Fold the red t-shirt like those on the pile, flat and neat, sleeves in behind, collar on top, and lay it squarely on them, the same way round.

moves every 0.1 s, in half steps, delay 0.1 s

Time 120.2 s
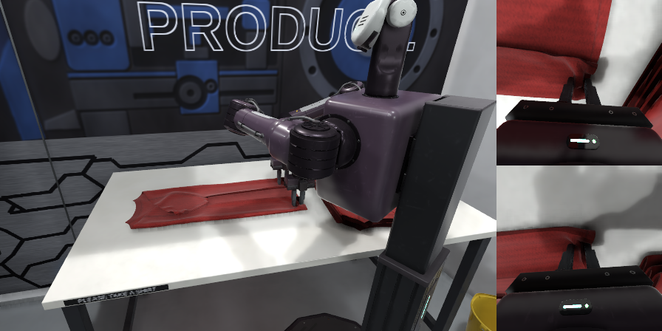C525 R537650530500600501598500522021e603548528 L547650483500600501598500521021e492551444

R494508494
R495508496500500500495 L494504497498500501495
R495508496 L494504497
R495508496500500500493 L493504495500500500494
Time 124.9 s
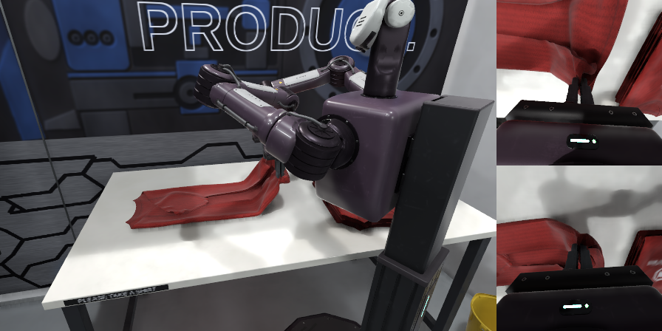C525 R516615526506600501597494522004e584524517 L527615478505600502597494522005e477526424

R481468494501500497500e472486477 L480468493501500497500
R482470496 L483470493
R483472493501500497500e473488476 L485472494501500497500
R487474493e475484475 L487476493
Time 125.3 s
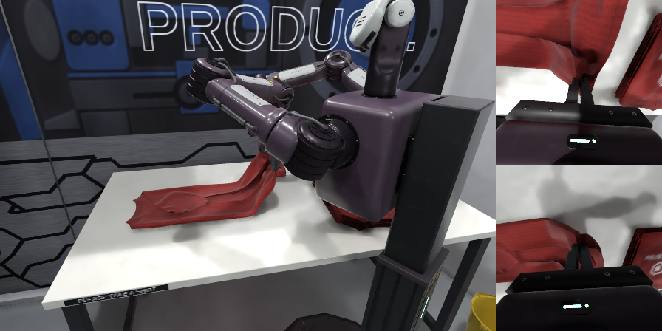C525 R512609525507600501597493522004e579520512 L522609477507600502597492522005e474522418

R491478496e479486477 L490480494
R496488497 L495488496
hold
hold
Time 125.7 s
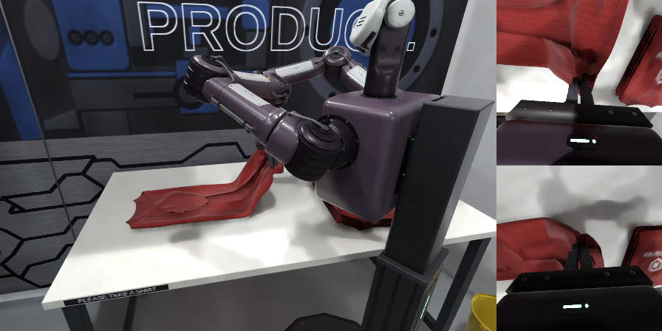C525 R510605524508600502597492522004e576516508 L520605476508600502597491522005e473521415

hold
hold
hold
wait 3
B501502500
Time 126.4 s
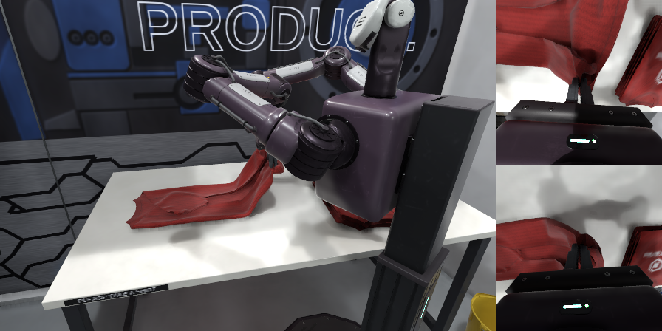C525 R510605524508600502597492522004e577516508 L520605477508600502597492522005e473521415

B504508500
R501500497 B509516500
B514525500
L493500495501500497500 B518533501
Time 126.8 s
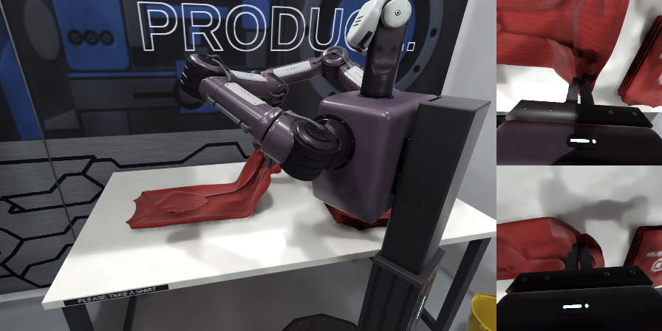C525 R506605523507600502597492521004e573517508 L516605476508600502597492522005e469521415

B522540501
B526546500
B528551500
B530554501
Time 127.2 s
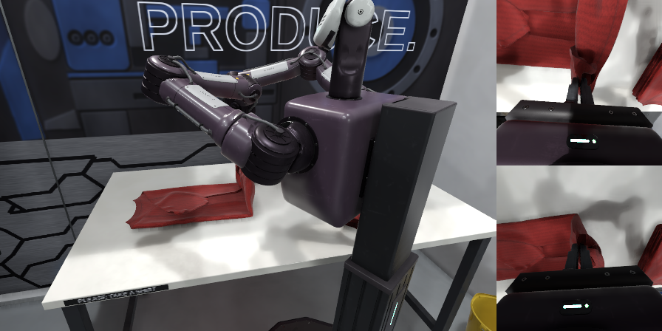C525 R484605518508600502597492522004e553517503 L494605470509600502597491522005e450521409

B531557501
B533559500
B533559500
B532558501
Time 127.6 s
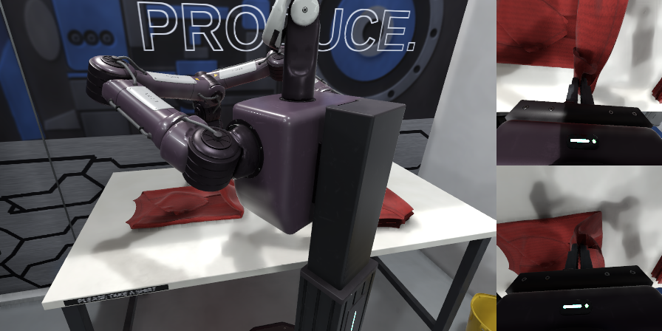C525 R455605512508600502597492522004e526517497 L466605464509600502597491522005e422521403

B530555501
B529552500
L504498500 B526547500
B523542500
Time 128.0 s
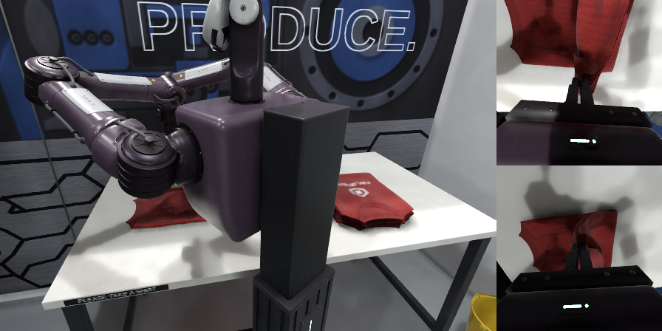C525 R428605505508600502597492522004e498516490 L439605457509600503597491523005e395521396

B519535501
B515527501
B511520500
B506511499
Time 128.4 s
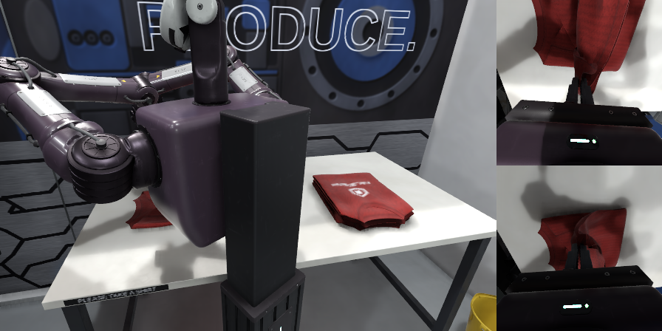C525 R412605501508600502597491522004e480516486 L422605453509600503597490523005e377521392

hold
hold
hold
hold
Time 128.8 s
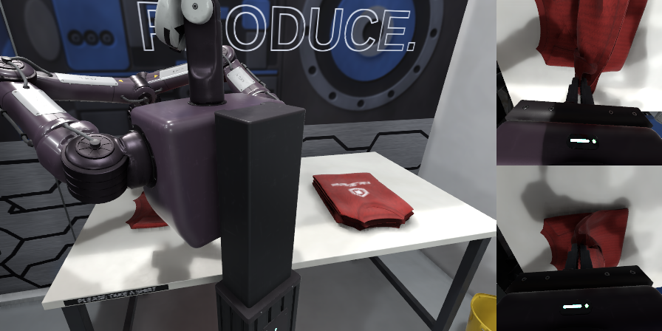C525 R411605501508600502597492522004e478516486 L422605453509600503597491523005e374521392

hold
hold
hold
hold
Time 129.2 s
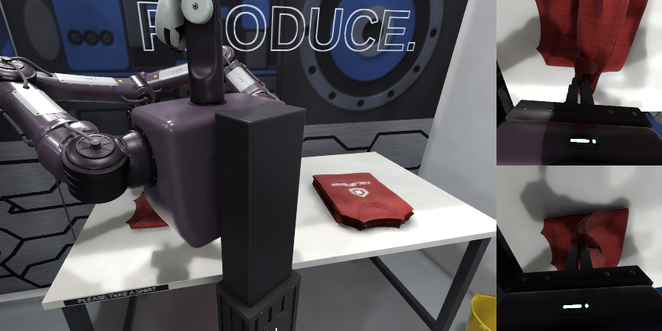C525 R410606501508600502597492522004e477517485 L421605453509600502597491523005e374521391

hold
hold
hold
R497504499 L497504495
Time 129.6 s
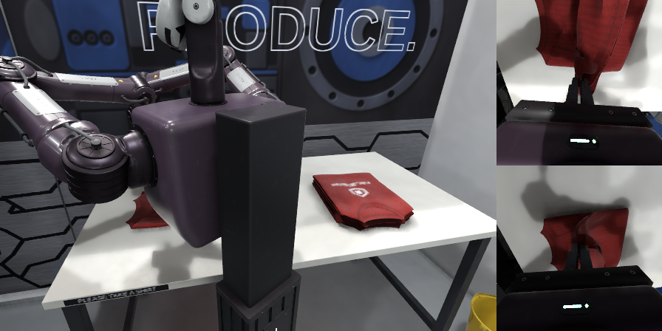C525 R411605501508600502597492522004e477517485 L421605453509600503597491523005e374521391

R494508501 L493508492501500497500
R491510505 L493512490
R489510506502500499500 L493514490500500496500
R488512504501500497500 L492514489500502496500
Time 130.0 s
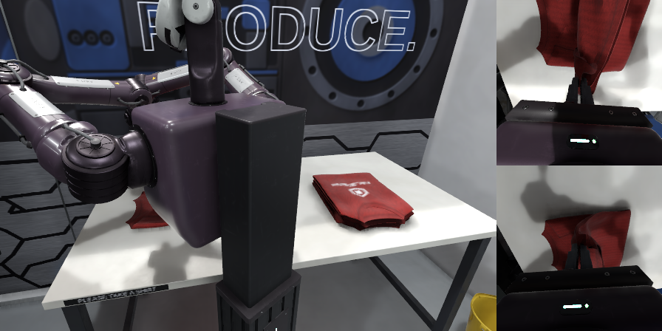C525 R409607502508600502597492522004e475518485 L420608452511599503597489523005e372522390

R488512504 L490514490502502495500
R488514504 L490516490
R487516505 L489518488502500495500
R487518505502500499500 L489518488502500495500
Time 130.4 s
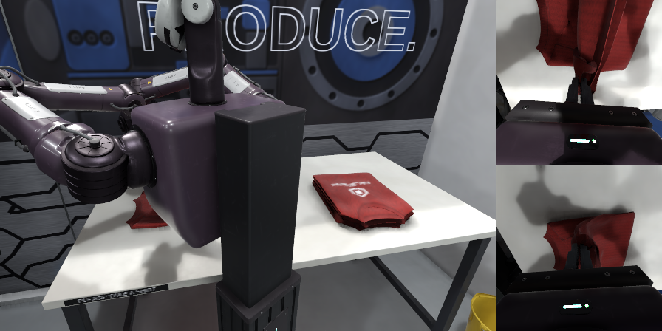C525 R406611503509600502597490522004e471521483 L417611450514599503597486522005e369525387

R487518505 L487520489502500495500
R486520503 L488522491502500495500
R486520503 L490522490502500495500
R488522502 L490520490502500495500
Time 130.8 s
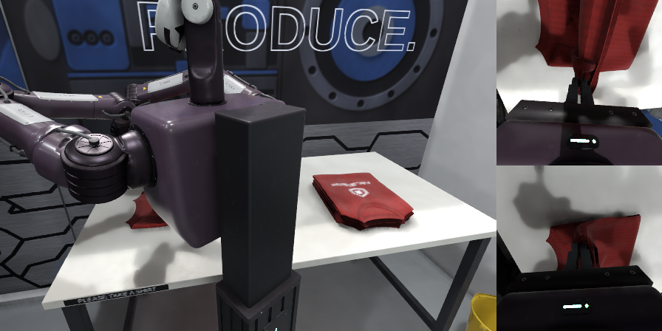C525 R402615504510599502597490522004e466525481 L414616448519598505596481522005e366529383

R488522502 L488522491501500493500
R488522499 L487524493501500493500
R487524498 L487524493502500495500
R488526499 L489524492502500495500e493512488
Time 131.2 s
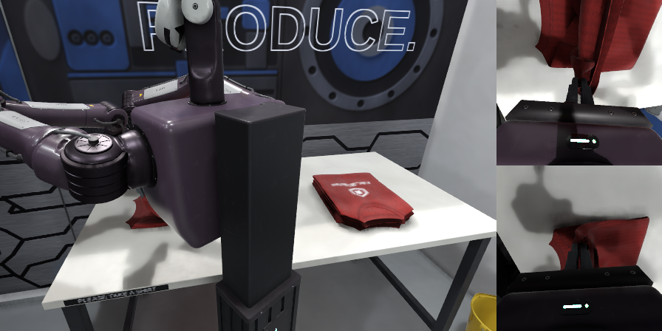C525 R398620505510599502597490522004e462530479 L411622446524597505595476521005e363533379

R488526499 L491524491501500493500
R490526499 L489524492501500493500
R490524499501500502500 L490524494502500495500
R490524499 L490524494502500495500
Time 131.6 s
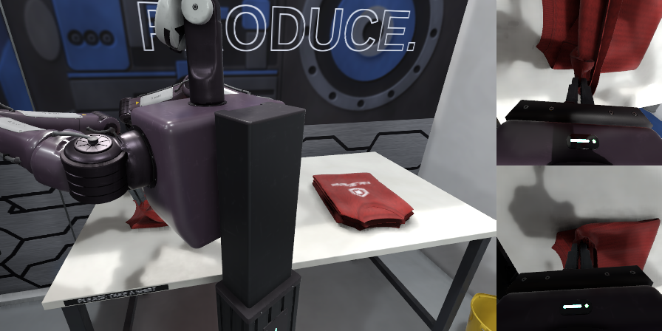C525 R395627505510599502597490522004e458535476 L408627445529596506593471521005e361537375

R492524498499500503500 L493524495502500495500
R494524497 L491522496502500495500
R494524497 L492520498501500493500
R495522496501500502500 L493520499501500493500
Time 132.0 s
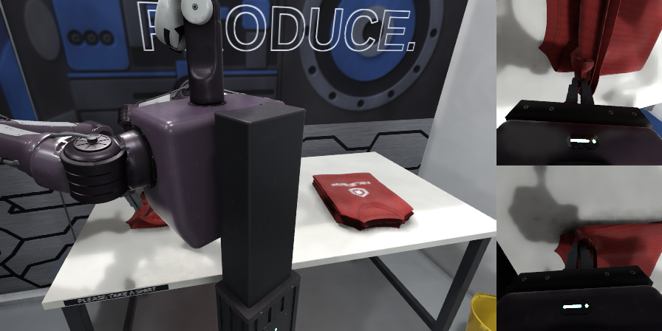C525 R392632505509600502597491522004e455541474 L405633444533594507592466521005e360540373

R497520495 L493520499502500495500
R497518495 L494518501502500495500
R498518492 L495516503502500495500
R501516493499500503500 L495516503503500496500
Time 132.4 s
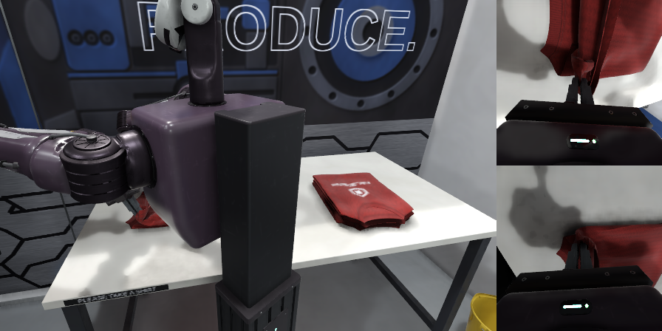C525 R390637504508600502597492522004e453545472 L403637445538592508590461520005e359544371

R502514492 L496514502503500496500
R502514492 L497512504500500496500
R502512492 L497510504500500496500
hold
